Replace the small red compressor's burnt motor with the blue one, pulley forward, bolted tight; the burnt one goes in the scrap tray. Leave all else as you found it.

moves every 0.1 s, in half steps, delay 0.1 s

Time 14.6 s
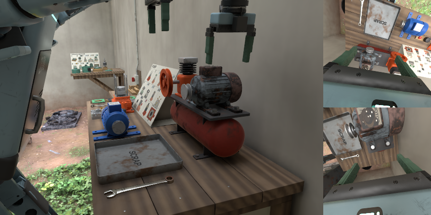C515 R545513420496599512595500531110e510467347 L497492438499600500466500594110e447442497

hold
R500502502500500500492 L504502502500494500495
R502504502502500500500 L507508509498484500500
R505512506504500502468 L514520519496466500483
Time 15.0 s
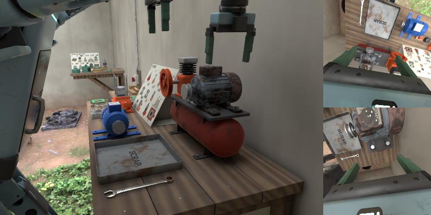C515 R545513421496599512595500531109e510467347 L497492439499600500464500593106e447442497

R509522509504500502500 L526532530494444500500
R511528513506500502472 L535544541490424501480
R513526513 L538552547488412501500e494516526
R513526513504500500485 L540560549490408503482e494520526
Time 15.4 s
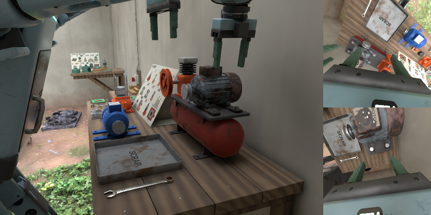C515 R546517422495599515595500531063e510470348 L502498445500600495431504572075e446445502

R513530513504500500500 L540568548490406505500e500528522
R515538511504500502494 L540578548487406507489e502532522
R519540514 L542578546488412505500
R519538516 L541576540490428505496
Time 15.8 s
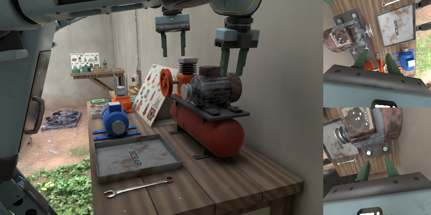C515 R549524425493598517595501531042e511474351 L511513455502599488401503510046e446451506

R517544515 L542580530494450503500
R519540514 L541576519496470502500
R517534511 L537568511
R513526507 L532554505
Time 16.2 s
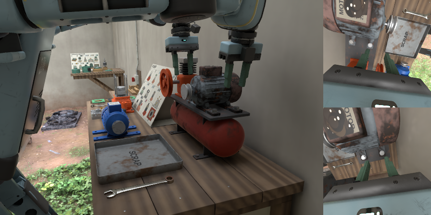C515 R553533429493598518595501531042e510479357 L519530462505599484405499470042e450460507

R508520505 L522538502
R504514504 L512520501
R502506502 L504508500
hold
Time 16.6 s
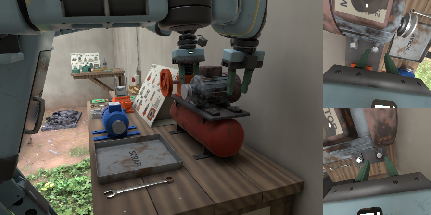C515 R556538430493598518595501531042e509482361 L524539463505598483405499469042e454466504

hold
hold
L500500500500498500500
hold
hold
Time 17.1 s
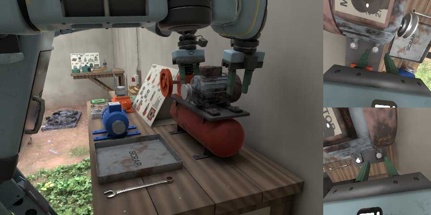C515 R556538430493598518595501531042e509482361 L525539463505598483405500468042e454466504

R502506502500508502497 L500506502500510498497
R502514502500518502490 L502514502502520496490
R502524504498534506500 L502526500502534494500e504512496
R503532506497546508494 L502532500503546492494
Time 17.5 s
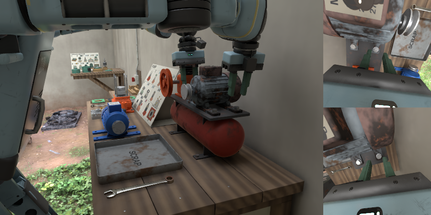C515 R556540431494598518598502522032e509483361 L525541463505599484402502478032e454468505

R503536506497550508500 L502536502503550492500
R502536504497546508500 L502538502502544494500
R502528504500532506500 L504530500502532494500
R500522502500516502500 L502522498500518496500
